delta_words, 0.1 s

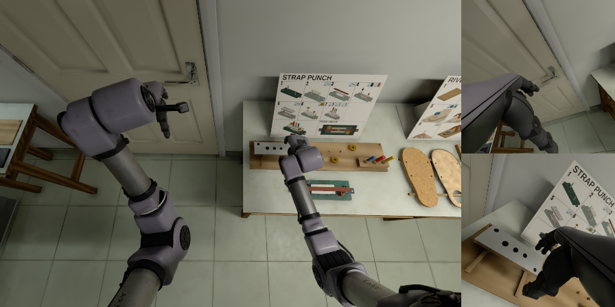R 246 832 333, 0 100 0, 7 0 100, 72, tips 15 4 125, 24 90 125, 5 90 125, -11 40 66, -27 38 59. L -175 479 297, -1 100 0, 23 0 -97, 96, tips 15 12 123, 26 -105 124, 5 -106 125, -16 -106 122, -40 -102 103. Base. Camera 918, 0 93 36, 100 0 0

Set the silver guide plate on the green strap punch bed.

R left 33 down 3 away 26 ccw 2 open 1t500500500i500500500m500500500r500500500l500500500 L tipaway 0
